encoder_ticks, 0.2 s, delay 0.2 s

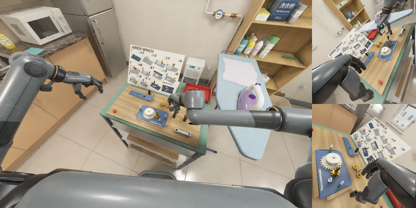R joints 59 66 -83 132 28 -60 78, 492 -70 113, 0 1 -100, 94 33 1, 51, tips 16 13 123, 27 80 125, 6 80 124, -13 40 66. L joints -5 61 22 126 86 -84 -18, 460 352 233, 0 0 -100, -71 71 0, 62, tips 17 -7 124, 27 -86 125, 6 -86 125, -13 -40 67. Torso joints 727. Camera 125 5 614, 61 5 -79, 8 -100 0
2717,2801,1102,3548,2368,1367,2933,51,16,13,123,27,80,125,6,80,124,-13,40,66,1996,2742,2297,3485,3032,1088,1838,62,17,-7,124,27,-86,125,6,-86,125,-13,-40,67,727

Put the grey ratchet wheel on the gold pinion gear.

2712,3006,1078,3542,2468,1614,2730,52,17,13,123,26,81,125,6,80,124,-13,40,66,1999,2744,2298,3485,3034,1086,1840,63,17,-7,124,28,-86,125,6,-86,125,-13,-40,67,725
